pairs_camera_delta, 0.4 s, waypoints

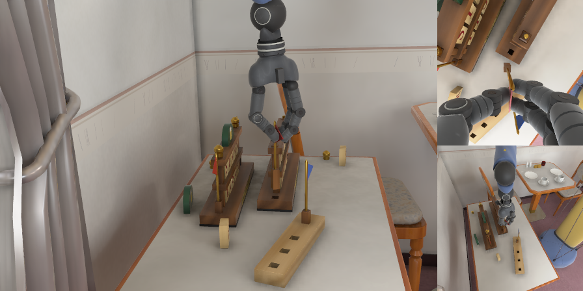R 135 -29 1201, 11 94 31, 96 -18 21, 0, tips 0 -10 176, 15 9 177, -15 9 178. Base. Camera 541, -5 -95 -29

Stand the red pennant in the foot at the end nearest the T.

position x=-3 y=+8 z=+34 rotation rx=+1.1 ry=+22.4 rz=+6.7 thumb thumb_x=+0 thumb_y=+18 thumb_z=-9 index index_x=+0 index_y=-13 index_z=-6 middle middle_x=+0 middle_y=-13 middle_z=-6 | base forward=-1 left=+0 turn_left=+0.0
